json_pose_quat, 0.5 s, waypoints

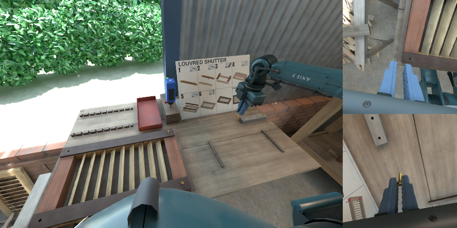R 481 -387 116, 0 -1 -100, -100 -2 0, 8. L 259 385 205, 0 -1 -100, 0 -100 1, 13. Base. Head -9 43. Camera 111 -12 493, 72 -11 -68, -15 -99 0
{"right": {"position": [0.481, -0.387, 0.116], "rotation": [0.003, 0.713, -0.701, 0.006], "gripper": 0.008}, "left": {"position": [0.259, 0.385, 0.205], "rotation": [0.004, 1.000, -0.001, -0.001], "gripper": 0.013}, "base": [0.000, 0.000, 0.000], "head": [-0.152, 0.751]}

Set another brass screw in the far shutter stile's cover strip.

{"right": {"position": [0.433, -0.186, 0.120], "rotation": [0.002, 0.678, -0.735, 0.000], "gripper": 0.000}}
